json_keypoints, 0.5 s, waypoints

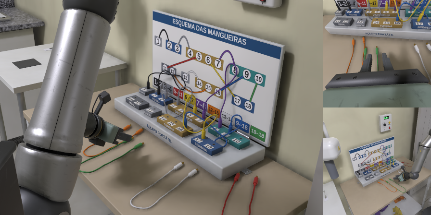R 542 -66 74, 65 -49 -57, -60 -80 0, 28. Base. Camera -427 -232 639, 90 5 -43, 6 -100 1
{"arm": {"points": [463.6, -7.1, 142.8, 556.7, -47.0, 74.1, 527.5, -85.6, 74.0]}, "base": [0.0, 0.0, 0.000]}

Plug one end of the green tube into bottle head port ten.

{"arm": {"points": [466.6, -8.0, 135.8, 559.8, -47.9, 67.1, 530.6, -86.5, 67.0]}, "base": [-0.1, -0.1, 0.000]}
